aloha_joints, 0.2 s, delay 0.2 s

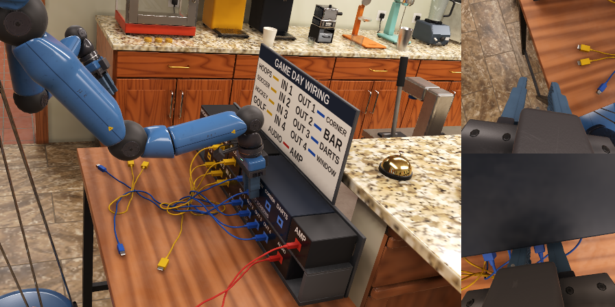R joints 0 33 72 0 -94 0, 669 -214 946, 19 0 -98, 0 -100 0, 28. L joints 57 2 118 40 -112 -65, 384 439 991, 52 -29 -81, -46 -89 3, 34. Torso joints 738. Base. Camera 79 -1300 1662, 38 81 -44, 92 -36 14
[0.993, 0.042, 2.068, 0.691, -1.958, -1.139, 0.36, -0.004, 0.581, 1.254, -0.002, -1.644, 0.003, 0.30, 0.738, 0.000, 0.000, 0.000]

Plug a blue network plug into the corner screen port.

[0.993, 0.041, 2.068, 0.691, -1.958, -1.139, 0.36, -0.002, 0.534, 1.408, 0.003, -1.750, 0.047, 0.30, 0.738, 0.000, 0.000, 0.000]
